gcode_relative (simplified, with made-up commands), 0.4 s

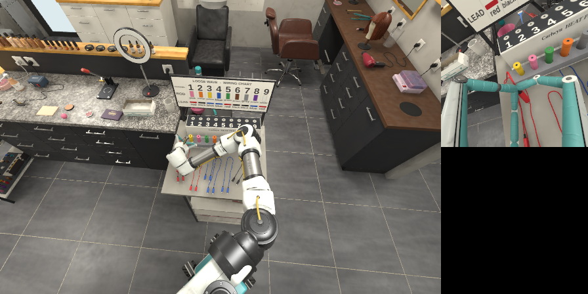R 685 -337 1028, 57 -49 -66, -76 -3 -65, 0, tips 0 1 166, 8 6 167, -6 3 166. Base. Head -42 57. Camera 28 -54 2043, 40 -35 -85, -66 -75 0

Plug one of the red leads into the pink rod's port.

G91 G1 X24.6 Y-64.6 Z19.0 A-5.2 B-14.3 C-1.5 S0.0
M100 (index) 0.1 -1.0 -0.8
M100 (middle) 0.0 -1.0 -0.7
